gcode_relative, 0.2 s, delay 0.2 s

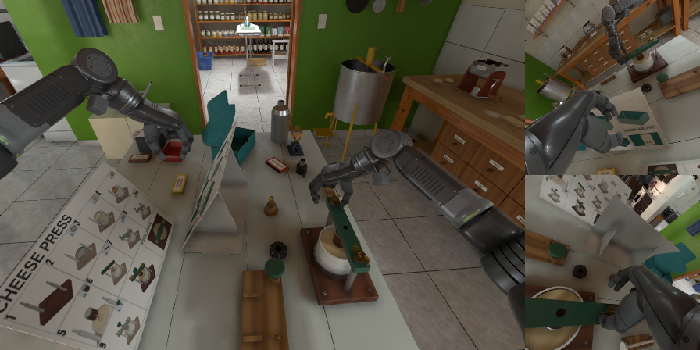R 553 -246 185, 0 0 -100, 43 91 0, 53, tips 14 12 124, 24 79 125, 6 79 125, -10 40 66, -22 39 59. L 602 160 337, 0 0 -100, -20 98 0, 31, tips 15 -24 124, 23 -70 125, 6 -70 125, -10 -40 66, -22 -40 59. Base. Camera 83 -10 667, 78 -8 -62, -10 -99 0

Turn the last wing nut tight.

T1 G91 G1 X3.0 Y-10.6 Z0.9 A0.0 B0.0 C0.0 S48.6
T1 M100 (thumb) 0.2 0.6 1.0
T2 G91 G1 X-0.2 Y0.4 Z0.0 A0.0 B0.0 C0.0 S30.7
